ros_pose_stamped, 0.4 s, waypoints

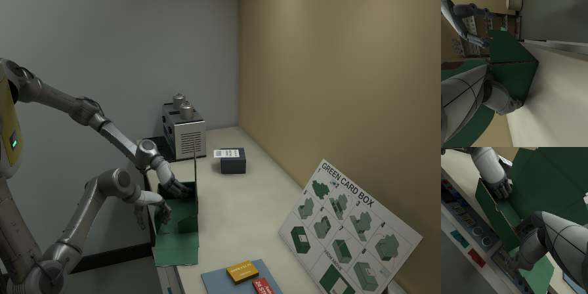R 483 -72 876, 0 0 -100, 96 28 0, 52, tips 13 17 134, 25 85 135, 7 85 135, -11 86 132. L 643 109 848, 76 -16 -63, 21 98 0, 6, tips 17 -40 134, 24 -61 134, 6 -64 135, -12 -66 132. Base. Camera 377 -1119 1651, 29 85 -43, 95 -32 -1
right_pose: {position: {x: 0.4830, y: -0.0716, z: 0.8756}, orientation: {x: 0.600, y: 0.800, z: 0.001, w: 0.002}}
right_gripper: {position: 0.0522}
right_thumb: {thumb_x: 0.0130, thumb_y: 0.0166, thumb_z: 0.1343}
right_index: {index_x: 0.0247, index_y: 0.0851, index_z: 0.1355}
right_middle: {middle_x: 0.0066, middle_y: 0.0848, middle_z: 0.1352}
right_ring: {ring_x: -0.0113, ring_y: 0.0861, ring_z: 0.1317}
left_pose: {position: {x: 0.6433, y: 0.1094, z: 0.8483}, orientation: {x: 0.095, y: 0.899, z: -0.043, w: 0.426}}
left_gripper: {position: 0.0060}
left_thumb: {thumb_x: 0.0169, thumb_y: -0.0403, thumb_z: 0.1339}
left_index: {index_x: 0.0239, index_y: -0.0611, index_z: 0.1336}
left_middle: {middle_x: 0.0059, middle_y: -0.0640, middle_z: 0.1349}
left_ring: {ring_x: -0.0119, ring_y: -0.0656, ring_z: 0.1316}
base: {forward: 0.0000, left: 0.0000, turn_left: 0.000}

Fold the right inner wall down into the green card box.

right_pose: {position: {x: 0.4884, y: -0.0784, z: 0.8748}, orientation: {x: 0.598, y: 0.801, z: 0.001, w: 0.001}}
right_gripper: {position: 0.0523}
right_thumb: {thumb_x: 0.0131, thumb_y: 0.0164, thumb_z: 0.1344}
right_index: {index_x: 0.0251, index_y: 0.0853, index_z: 0.1355}
right_middle: {middle_x: 0.0066, middle_y: 0.0853, middle_z: 0.1358}
right_ring: {ring_x: -0.0116, ring_y: 0.0865, ring_z: 0.1310}
left_pose: {position: {x: 0.6450, y: 0.1081, z: 0.8425}, orientation: {x: 0.097, y: 0.889, z: -0.045, w: 0.445}}
left_gripper: {position: 0.0000}
left_thumb: {thumb_x: 0.0188, thumb_y: -0.0516, thumb_z: 0.1301}
left_index: {index_x: 0.0229, index_y: -0.0517, index_z: 0.1297}
left_middle: {middle_x: 0.0059, middle_y: -0.0647, middle_z: 0.1348}
left_ring: {ring_x: -0.0119, ring_y: -0.0658, ring_z: 0.1316}
base: {forward: 0.0000, left: 0.0001, turn_left: 0.000}
